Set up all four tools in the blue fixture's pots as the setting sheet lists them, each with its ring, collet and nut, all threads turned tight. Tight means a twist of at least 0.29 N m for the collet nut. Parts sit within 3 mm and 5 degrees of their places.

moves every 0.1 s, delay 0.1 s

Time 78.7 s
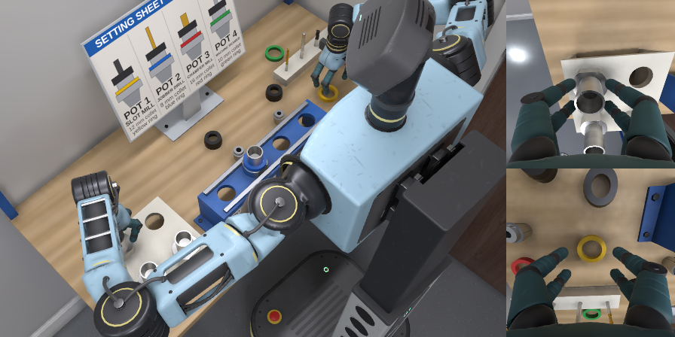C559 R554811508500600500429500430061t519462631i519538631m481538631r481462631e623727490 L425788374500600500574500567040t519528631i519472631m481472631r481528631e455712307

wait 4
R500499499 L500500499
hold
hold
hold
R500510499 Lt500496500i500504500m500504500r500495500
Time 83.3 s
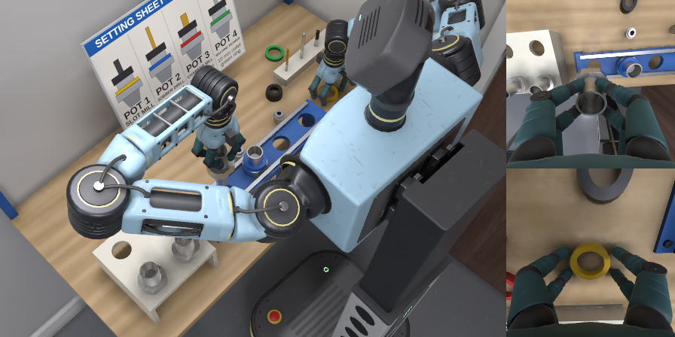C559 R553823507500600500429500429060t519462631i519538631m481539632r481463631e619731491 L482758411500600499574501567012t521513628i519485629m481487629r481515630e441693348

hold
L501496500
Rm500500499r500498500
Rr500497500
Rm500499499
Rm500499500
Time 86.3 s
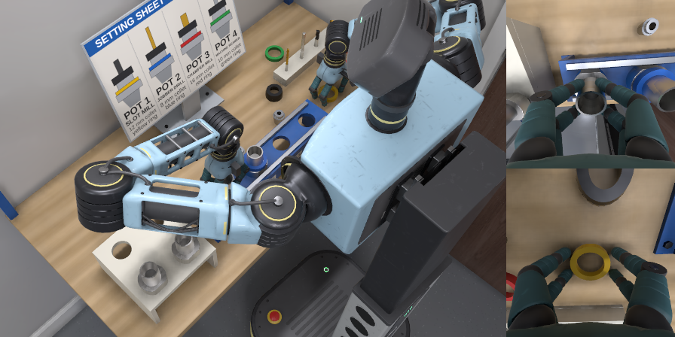C559 R554824507500600500429500429054t519466631i519536631m481536631r481464631e619732491 L483789411500600500574500567014t521514629i519484630m481485629r481516630e439705356

Ri500495500m500495500r500505500 L498480500t500505500i500496500m500496500r500505500
R500501500500499500500t500505500i500495500m500495500r500505500 L494468496t499511501i500491500m500490500r500510500
R501501499500499500500t500505500i500495500m500495500r500505500 L488460491t498511502i500491501m500489501r500510500
Ri500495500m500495500r500505500 L475464480t498508502r500509500
R501501498500499500500t500505500m500495500r500505500 L463472471m500496501r500503501e506496439
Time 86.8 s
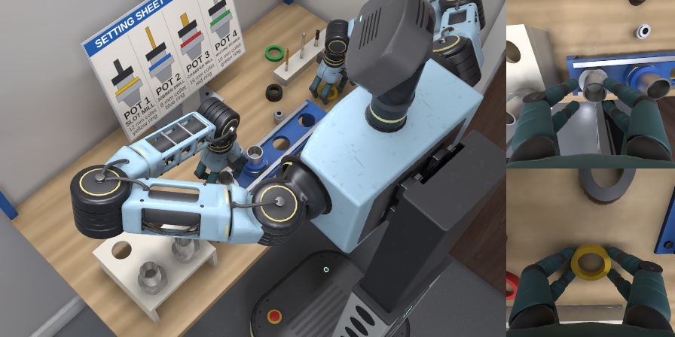C559 R554824508500600500430500428043t519471631i519530631m481532631r481469631e619732491 L480779411500600501574500567035t520526630i519474630m481474630r481528630e439702352

Rt500499500i500501500m500495500r500500501 L454483461r500500501e512506428
R500500498t500502500i500496500m500497500r500503500 L451491454m500501500r500498500e519515422
R500493499500501500500t500506499i500490498m500491498r500510498 L454496447r500498500
R500483498500502500500t500511497i500484496m500485496r500517495 L458498441
R498465496t500511497i500483496m500484496r500518495 L464498436e549534426
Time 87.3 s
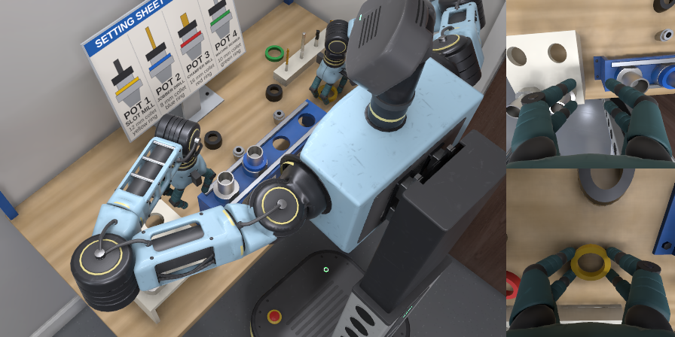C559 R553823507500600500431500428040t519472631i519529631m481530631r481471631e619731491 L462773395500600501574499567039t519528631i519472631m481472631r481528631e444704323

R494449490 L469498433e557537432
R488439483500501500500m500484496r500516496 L473499432e563535440
R482437475 L475501432e565530451
R476441466 L478504437e560523463
R471447459 L481506445e551518474
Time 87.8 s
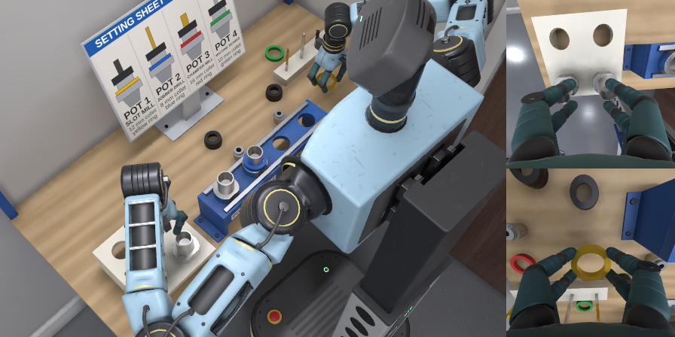C559 R549802501500600501429500429039t519474630i519528631m481529631r481472631e622725491 L450772369500600502574499567039t519528631i519472631m481472631r481528631e467718296

R466454453 L487508459
R463460450 L492509473
R460466446 L497508485
R460471444
R459476442
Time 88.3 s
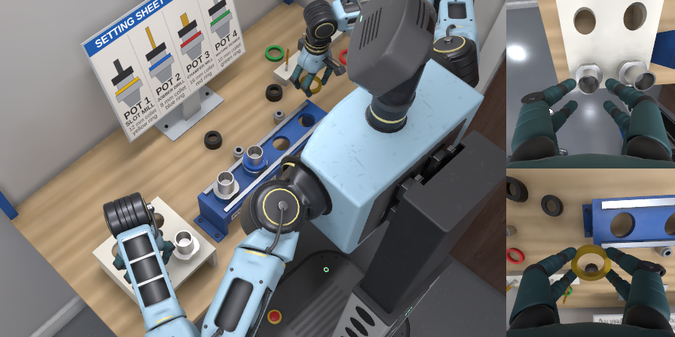C559 R535785482500600501429500430038t519474630i519528631m481529631r481472631e612726495 L445775356500600501574500567039t519528631i519472631m481472631r481528631e482723289

R458479442e437509503
R457482441e434508499
R457485440
R458487440
R458488439
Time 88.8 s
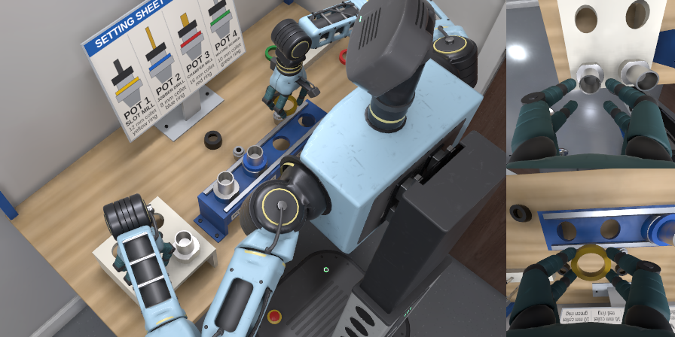C559 R518778459501600501429501429038t519474630i519528631m481529631r481472631e587730495 L445776355500600500574500567039t519528631i519472631m481472631r481528631e483723288

R458489440
R458491439
R458492440
R457494440 L501499500
R457496440
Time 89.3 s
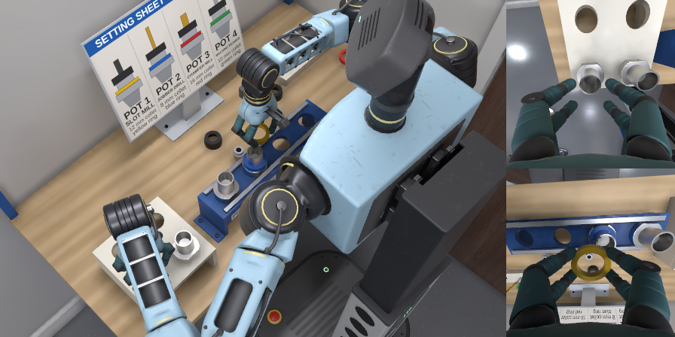C559 R500774435501600501429501429039t519474630i519528631m481529631r481472631e560731485 L445776355500600500574500567039t519528631i519472631m481472631r481528631e483723288

R459500442
R465506449
R472511460
R482513473 L502499500
R489512485
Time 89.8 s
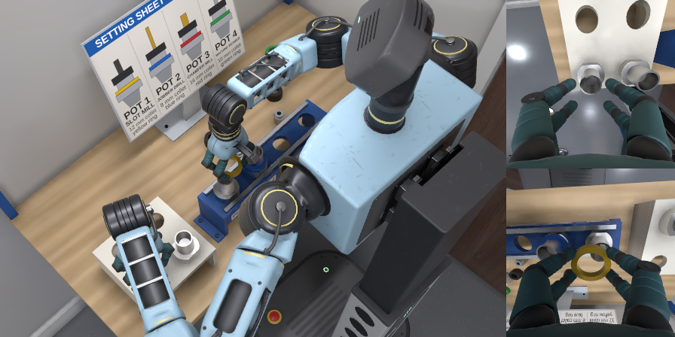C559 R485775414501600501429501430039t519474630i519528631m481529631r481472631e541731467 L445776355500600500574500567039t519528631i519472631m481472631r481528631e482723288

hold
R499504498
hold
hold
hold
hold
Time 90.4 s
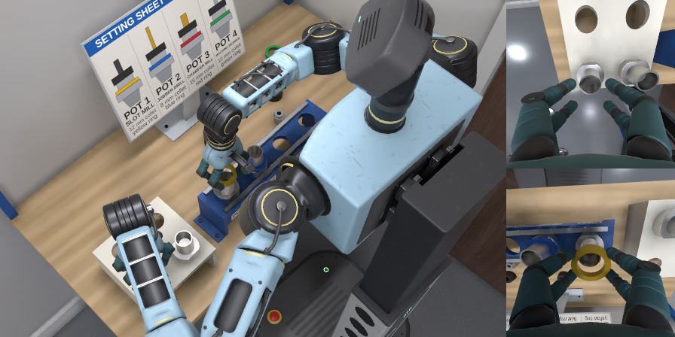C559 R483778411500600500429500429039t519474630i519528631m481529631r481472631e539731463 L445776355500600500574500567039t519528631i519472631m481472631r481528631e483723288

hold
hold
R502500501 L502499501
hold
hold
hold
hold
R502499500
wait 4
R502500500
R503502500
R503504500
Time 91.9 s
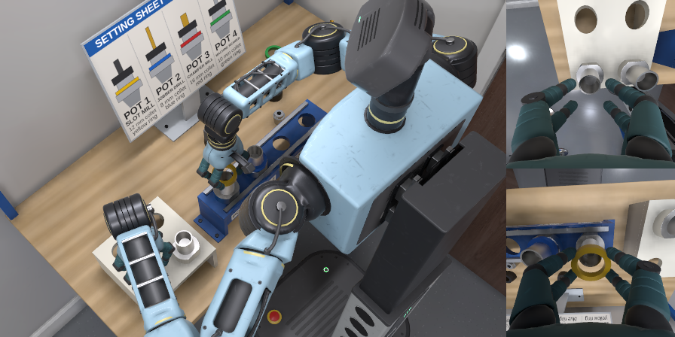C559 R483778411500600500429500429039t519474630i519528631m481529631r481472631e539732463 L445776355500600500574500567039t519528631i519472631m481472631r481528631e482723288

R503506501
R503507501
R502507500
R502507500
R501507500
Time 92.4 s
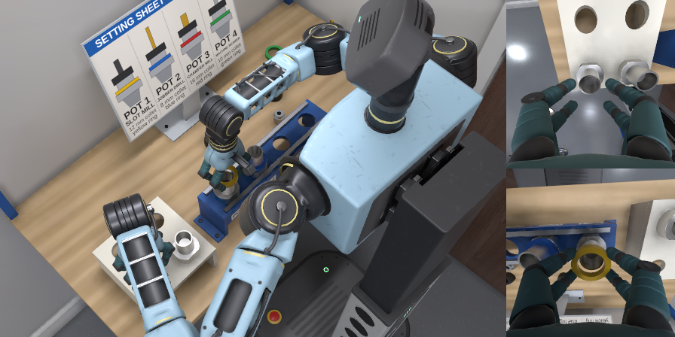C559 R484781412500600500429500429039t519474630i519528631m481529631r481472631e539733464 L445776355500600500574500567039t519528631i519472631m481472631r481528631e482723288

R501507500
R501507500e500499500
R502507500
R502507500
R502507500
